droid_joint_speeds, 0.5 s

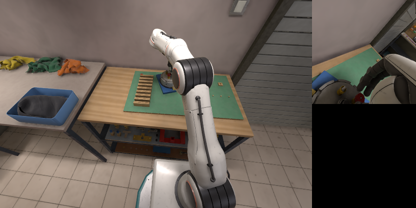R joints -18 43 63 -67 92 71, 767 84 899, 0 -3 -100, 33 -94 3, 24, tips 21 44 177, 33 89 178, 8 88 178, -14 57 92, -30 55 84. Torso joints 406. Base. Head 5 52. Camera 17 164 1465, 61 5 -79, 9 -100 0

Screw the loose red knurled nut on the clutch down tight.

[0.00, -0.01, -0.02, -0.01, 0.03, -0.03, 0.83, 0.000, 0.000, 0.000, 0.000, 0.000, 0.000, 0.000, 0.000, 0.000, 0.000, 0.000, 0.002, 0.000, 0.000, 0.000, 0.000, 0.000, 0.000, 0.000, 0.00, 0.00]
